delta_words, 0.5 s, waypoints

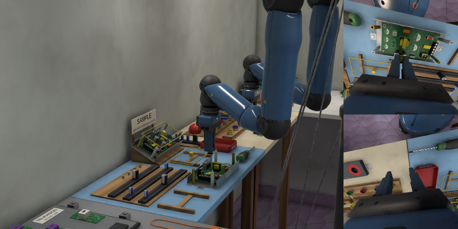R 323 531 2061, 0 100 0, -42 0 -91, 45. L 130 557 1738, -1 100 -1, -43 -1 -90, 12. Base. Camera 650, 0 24 97, 100 1 0

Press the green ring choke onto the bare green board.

R right 0 L right 25 down 42 away 20 tipaway 0 close 12 B500500500
